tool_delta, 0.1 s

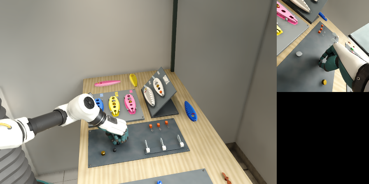R -103 629 643, 0 100 0, 98 0 17, 2, tips 15 33 124, 16 57 126, 6 44 74, -10 41 65, -21 39 59. Base. Camera 646, -2 53 85, 100 4 0

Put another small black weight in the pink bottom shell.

R500500498500500500498t501507498i501493498m500500497r500500497l501500497 B500500500
